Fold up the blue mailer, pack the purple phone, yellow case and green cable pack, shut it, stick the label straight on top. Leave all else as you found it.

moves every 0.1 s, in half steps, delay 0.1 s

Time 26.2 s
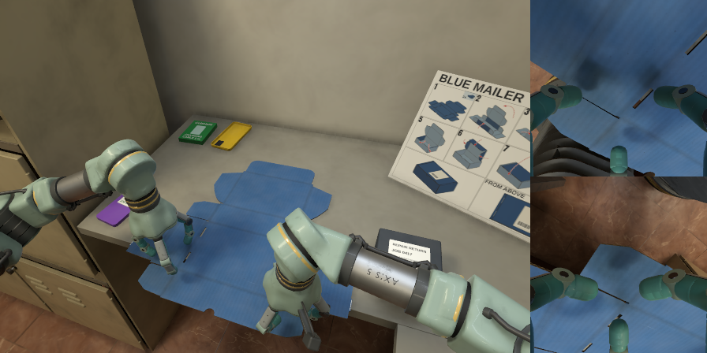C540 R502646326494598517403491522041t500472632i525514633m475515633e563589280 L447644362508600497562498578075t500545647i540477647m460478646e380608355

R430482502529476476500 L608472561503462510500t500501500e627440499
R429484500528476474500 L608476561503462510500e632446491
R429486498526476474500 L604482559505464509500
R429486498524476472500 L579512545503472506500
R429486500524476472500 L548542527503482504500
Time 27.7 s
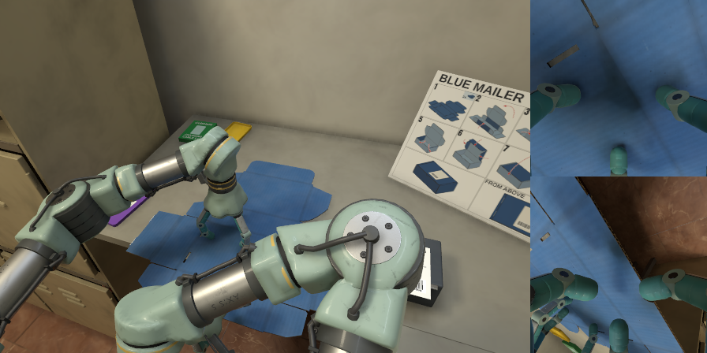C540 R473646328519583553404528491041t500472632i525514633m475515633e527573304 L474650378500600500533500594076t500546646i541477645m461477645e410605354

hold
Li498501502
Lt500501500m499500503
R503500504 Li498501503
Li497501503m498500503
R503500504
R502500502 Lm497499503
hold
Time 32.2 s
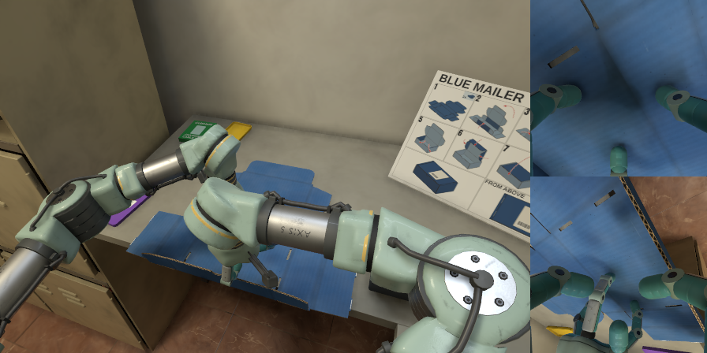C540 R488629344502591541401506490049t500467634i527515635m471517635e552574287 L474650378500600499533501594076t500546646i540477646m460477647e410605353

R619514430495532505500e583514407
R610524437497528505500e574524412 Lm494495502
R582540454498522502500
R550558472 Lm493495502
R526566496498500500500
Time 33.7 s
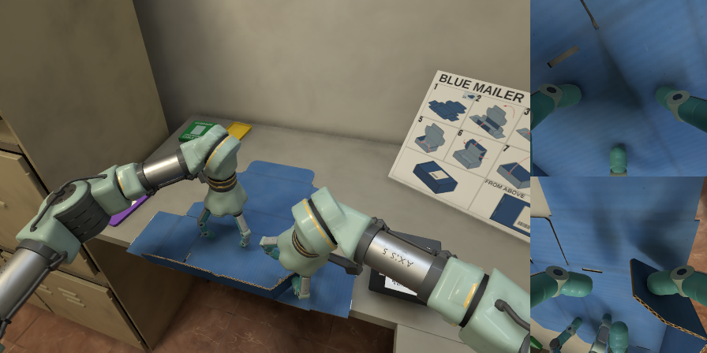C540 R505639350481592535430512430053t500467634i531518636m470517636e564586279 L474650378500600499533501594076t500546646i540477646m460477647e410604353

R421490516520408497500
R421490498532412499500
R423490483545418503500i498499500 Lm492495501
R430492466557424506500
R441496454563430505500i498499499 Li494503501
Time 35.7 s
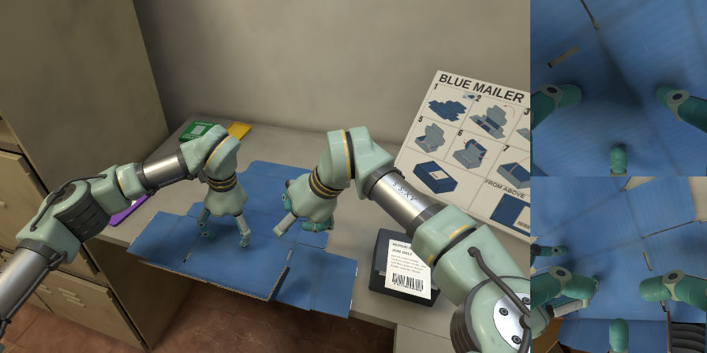C540 R514629367470593520522527406037t500471632i521513631m478513631e551580290 L474650378500600499533501594077t500546647i540477647m460477647e410604353

R579568541472514472500i503502501
R554590526481510481500
R530596514490506487500 Lt500499500m492494502
R513574506
hold
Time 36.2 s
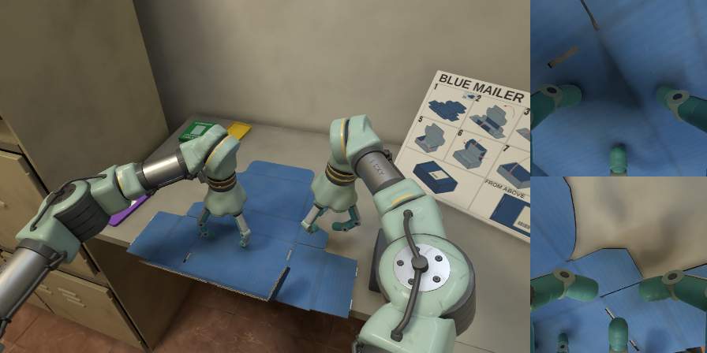C540 R527641373485599505518508402039t500472633i524514632m476513633e542585300 L474650378500600499533501594077t500546647i540477646m460477647e410605353

R500516500 Li495504501
R500504500
hold
hold
hold
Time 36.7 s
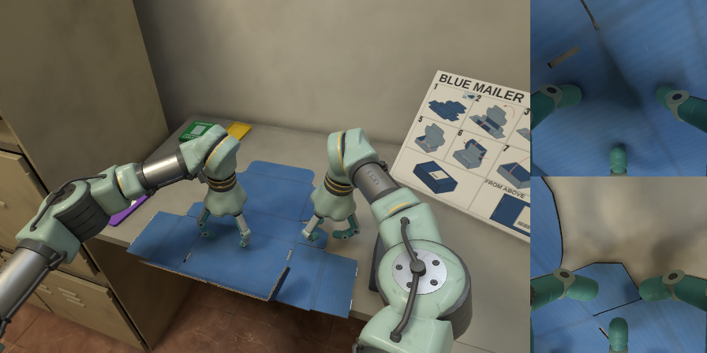C540 R527647373487599505517508402039t500472633i524514632m476513633e543587300 L474650378500600499533501594076t500546647i540477646m460477647e410605353

hold
hold
Lm491494501
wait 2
R498514498
R495526497 Li495504502
R493538497
R492536501
R483526507
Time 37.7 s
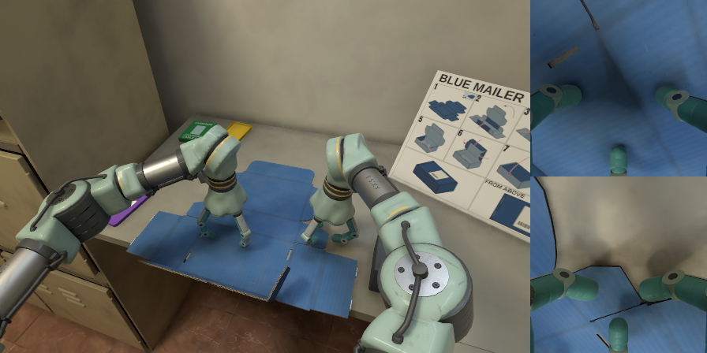C540 R527651373487599505517508402039t500472633i524514632m476513633e544590300 L474650378500600499533501594076t500546647i540477646m460477646e410604353

R473512510 Li495505502
R475494510 Lm491494502
R482480505502500500500i501500501
R486468504506500499500
R486458504510500499500
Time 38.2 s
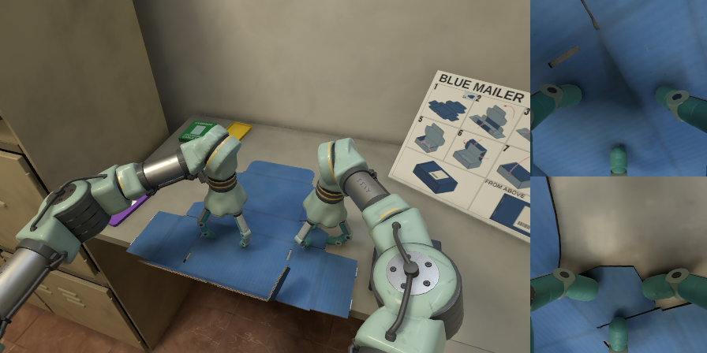C540 R523652374488599506517508402042t500472633i527516634m476513633e542589301 L474650378500600499533501594076t500546647i540477647m460477646e410604353

R479452507514500496500i495497499 Li495505501
R471450508516502496500i494496498
R461452512516502496500i493495497
R454458515514500496500i491493496
R444466518510500499500i490492496
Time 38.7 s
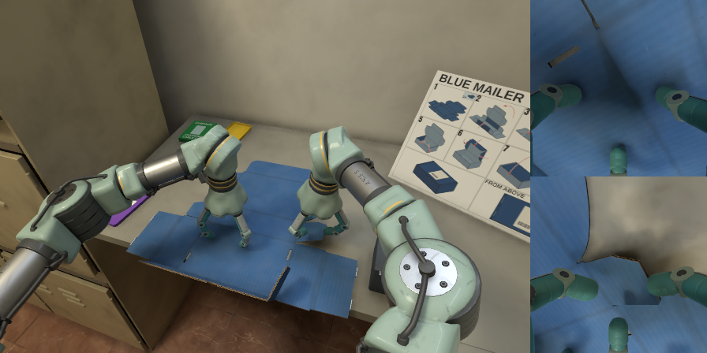C540 R520642375491598516516517403044t500472633i530518635m476513633e543583298 L474650378500600499533501594076t500546647i540477647m460477646e410604353

R436474522508498499500i489492496
R433488524i489492497
R433502526502500502500i493495500 Lt500501500
R435514526502500512500i498499503
R437524525503498522500i502501504 Li495504501
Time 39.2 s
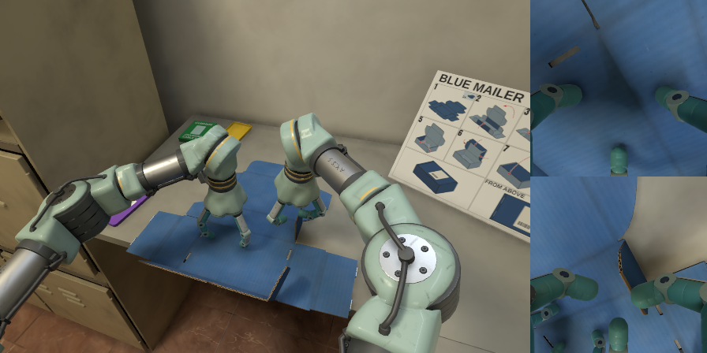C540 R507637380492598520517521404033t500472633i516509628m476513633e535581303 L474650378500600499533501594076t500546646i540477646m460477646e410605353

R445536524510496537500i505502505
R453546523515496546500i507503505
R469548521517496550500i506503503
R480542515516498542500i505503502 Lm491493503
R502512502507500517500i504503501
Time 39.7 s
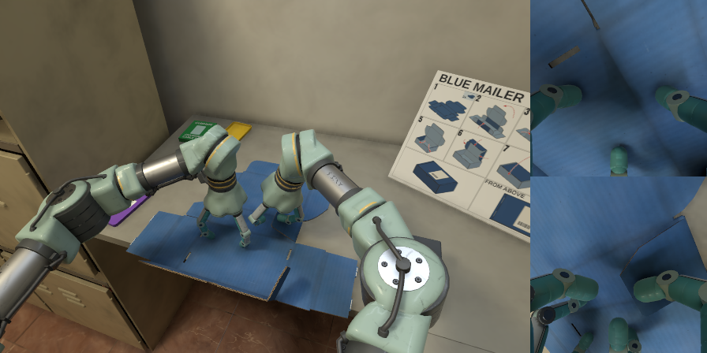C540 R496645385466590527512532406037t500472633i522512633m476513633e541596303 L474650378500600499533501594076t500546646i540477646m460477646e410605353

R519478489497502490500i503503500 L502536498
R525442480493502477500 L500528498
R523426474491502477500 L500518498t500496498i494504499m499499499
R514420470490512487500 L500506498t500490492i489507489m510506488
R503424467485526496500i499499499 L502492498t500488488
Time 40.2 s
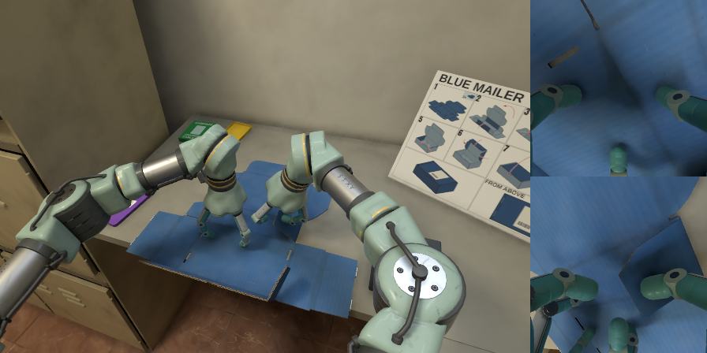C540 R499640383470592526513531406040t500472633i526515633m476513633e541589301 L474650378500600498533501594076t500545646i540477646m460477647e410604354

R493446469478550503500 L498464498504502499500t500488489i489506489m512507489
R487472470472570504500e478464501 L492438501504504497500t500490495i497502500m505503500
R483496470468586505500e475476508 L472442516501514496500t500490498i486508496m515508496
R484506472466592505500i499500500e473480508 L455462537499524494500t500505503i498501498m503501498
R483510470468594505500e477486509 L439482551497532492500t500506499i501499497m498499497
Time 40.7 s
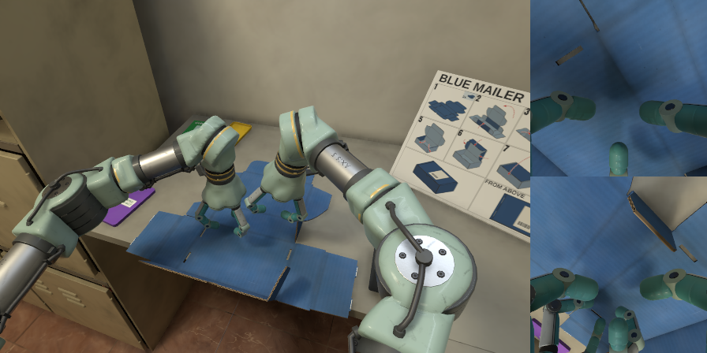C540 R499630377478595521478516404040t500472633i525514633m476513633e539579299 L473643379501600500536500593040t500526634i525486636m475486636e408600353

R481510466470594502500 L434492556497536490500t500502498i504498499m496498499
R480510460474596500500 L431496555499536490500t500497498
R477508457475596498500 L431496553501536490500t500495498i492505496m509505496
R475508455477598495500 L431496551501536490500t500500499i500499500m501500500
R471506456477598495500 L430496549501536490500t500499500i502499501e462506504
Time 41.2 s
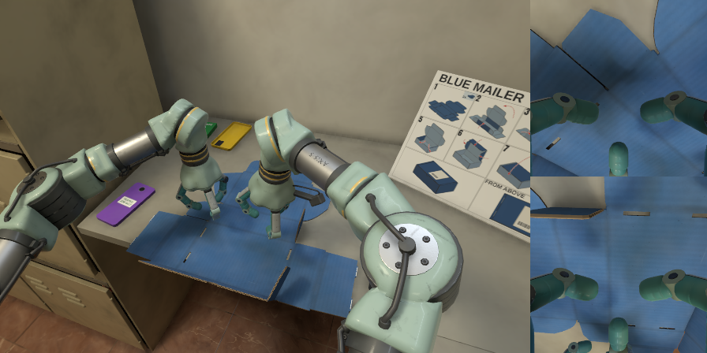C540 R495633369489599511417497445039t500472633i524514633m476513633e535574300 L458641392507600497560498580035t500528632i521488631m479488631e395598355

R467506454479598493500 L436504544501534490500m496498502
R465510457483594492500 L443514537501530492500
R470540462487580492500 L461528524501520494500
R476574471491564493500 L481534511
R485592482493538495500 L494528503
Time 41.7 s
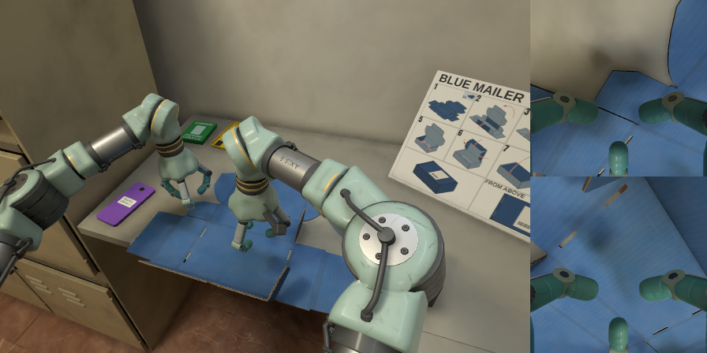C540 R489637360498600502400498508039t500472633i524514633m476513633e531574302 L447644400513599495575493566040t500528633i524486633m476486633e388601355

R493586491
R499556496
R501528496
hold
hold
